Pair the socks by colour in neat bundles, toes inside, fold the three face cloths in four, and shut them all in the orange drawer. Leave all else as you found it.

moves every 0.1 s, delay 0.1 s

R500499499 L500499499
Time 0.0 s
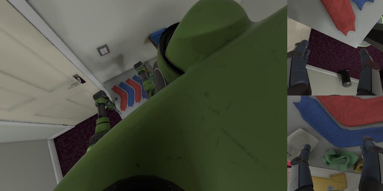C570 R502731367500600500422500563126t500425646i512574647m488574647e516651300 L428729296500600500578500438126t500575645i512426647m488426647e442646230 E449569

E510497
E534491
E567481
E599472
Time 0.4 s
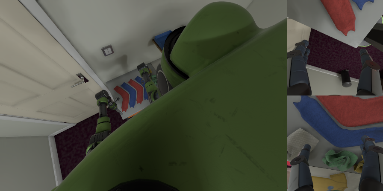C569 R508732367500600500425500566126t500425646i512574647m488574647e519651299 L431729299500600500575500434126t500575645i512426647m488426647e442646232 E453568

E622465
E631463
E623465
E601471
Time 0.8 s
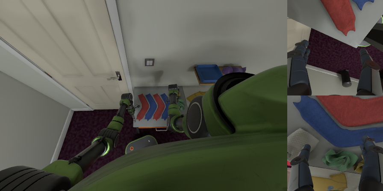C561 R574732350500600500464500593126t500425646i512574647m488574647e553652285 L474729326500600500536500407126t500575645i512426647m488426647e453647262 E487559

E566481
hold
hold
hold
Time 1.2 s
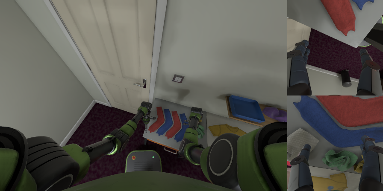C555 R607735320500600500499500600126t500425646i512574647m488574647e564655266 L505733332500600500501500400126t500575645i512426647m488426647e462650279 E500555

hold
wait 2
R498498501502502500500t500501500i500499500m500499500 L494498498500498500500t500498500i500502500m500502500
R496496504503505500500t500510500i500490500m500490500 L489496498500495500500t500490500i500510500m500510500
R494494507506509500500t500512500i500488500m500488500 L483494498500489500500t500488500i500512500m500512500
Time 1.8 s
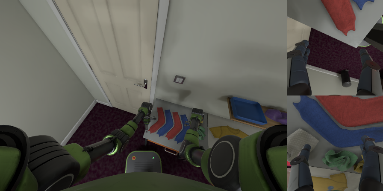C556 R610736312500600501501499600126t500426646i512573647m488573647e568656258 L508733324500600500501500400126t500574646i512427647m488427647e466651272 E500555

R493492510509513500500t500511500i500489500m500489500 L480492498500485500500t500489500i500511500m500511500
R492491512511516500500t500510499i500490499m500490499 L476491498500481500500t500489500i500511500m500511500
R491491513512518500500t500511500i500489500m500489500 L474490498500480499500t500489500i500511500m500511500
R491491514512519500500t500511500i500489500m500489500 L472489498501479499500t500489500i500511500m500511500
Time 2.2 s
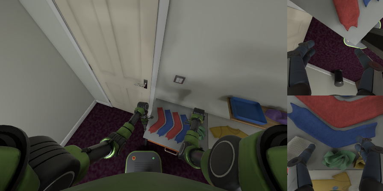C556 R608734316501599512518488598097t500442646i512556647m488556647e566657255 L501731324500600500521500402097t500558646i512444647m488444647e460654266 E500555

R490491515512519500500t500512500i500488500m500488500 L471489498500478500500t500489500i500511500m500511500
R490490515512519500500t500511500i500489500m500489500 L470489498500478500500t500489500i500511500m500511500
R490491515513519500500t500511500i500489500m500489500 L470489498500478500500t500489500i500511500m500511500
R490490515513518500500t500511500i500488500m500488500 L471489498500479500500t500489500i500512500m500512500
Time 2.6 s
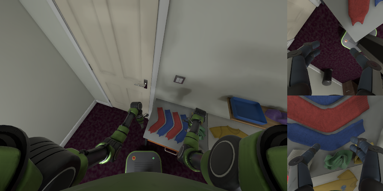C556 R606732321505597523536477591074t500454646i512545647m488545647e565657253 L493728324500600500541500409074t500546646i512455647m488455647e455656262 E500555

R490490515513518501500t500501500i500499500m500499500 L471488497500479500500t500497500i500501500m500501500
R489489514513518501500t500509499i500493499m500493499 L472488497500479500500t500491499i500507499m500507499
R489488513512519501500t500503500i500497500m500497500 L472487497500478500500t500497500i500503500m500503500
R488487510508520501500t500505500i500495500m500495500 L473486498500479500500t500495500i500505500m500505500
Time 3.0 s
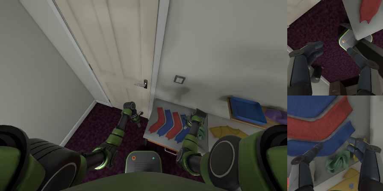C556 R602728327511593536555464575056t500464645i512536646m488536646e561658247 L483723323500600500564499423055t500536645i512464646m488464646e450657254 E500555

R488484508504520503500t500507499i500494500m500494500 L475484498500479500500t500494499i500505500m500505500
R488482505501521505500t500519495i500486497m500486497 L477483498500479500500t500482496i500513498m500513498
R487479503499521506500t500505499i500496499m500496499 L478482498500479500500t500495499i500504499m500504499
R487478502497521506500t500496501i500502500m500502500 L479481498500480501500t500504501i500499500m500499500
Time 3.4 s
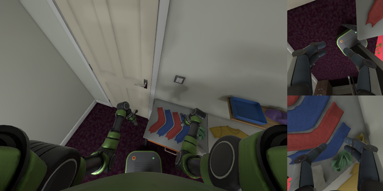C556 R599722330516592535573465559033t500476643i512526645m488526645e560658245 L475718323501600500581499441035t500524643i512473646m488473646e448658248 E500555

R487477501497521506500 L479480498500480501500
R487477501497521506500i500505501m500505501 L479480497500480500500i500496501m500496501
R487477500497521507500 L479480498501479500500
R487477500497521507500 L479480497500479500500
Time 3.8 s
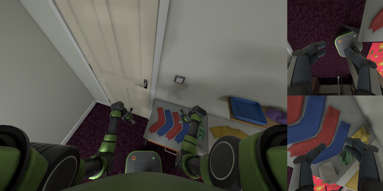C556 R595716330517594529585471543048t500467645i512532646m488532646e560658245 L469713323500600500591500458048t500533646i512468646m488468646e447658245 E500555

R487477500497521507500t500499500 L479480498500480500500
R487477500497521506500 L479480498500480500500
R487477500497521506500 L479480498500480500500
R487477500497521506500 L480480498500480500500
